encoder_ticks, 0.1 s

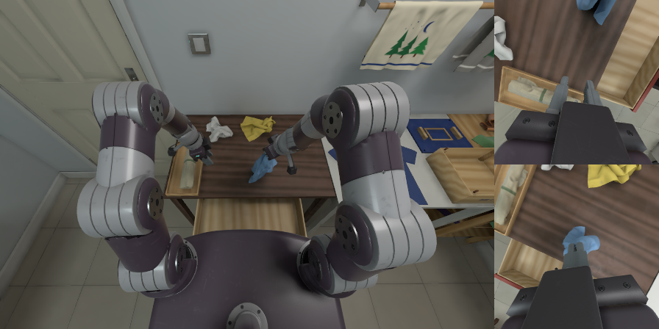R joints -8 8 40 105 -86 -12 63, 467 -83 1006, 42 27 -87, 56 -83 2, 3. L joints 4 23 33 93 31 29 -111, 467 159 962, 10 -24 -96, -98 -18 -6, 31. Torso joints 766. Base. Head 0 57. Camera 13 0 1628, 54 0 -84, 0 -100 0
1952,2137,2504,3247,1065,1915,2766,3,2090,2313,2427,3101,2398,2382,787,31,766,0,0,2048,2049,2700

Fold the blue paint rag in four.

1944,1958,2773,3114,1255,1939,2652,5,2090,2312,2427,3101,2398,2381,787,31,766,0,0,2048,2050,2700
